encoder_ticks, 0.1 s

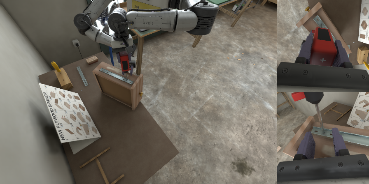R joints 70 14 -110 109 -19 -78 -73, 502 74 1086, 91 37 -19, 37 -93 -5, 40. L joints 104 23 -99 95 93 -91 -72, 548 85 1248, 12 16 -98, 62 -78 -5, 42. Torso joints 500. Base. Camera 964 337 1700, -50 -19 -85, -43 90 5
2844,2210,794,3290,1829,1164,1216,40,3229,2311,916,3127,3101,1011,1233,42,500,0,0,2048

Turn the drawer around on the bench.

2845,2210,794,3289,1828,1165,1216,40,3236,2311,923,3123,3106,1004,1225,32,501,0,0,2048
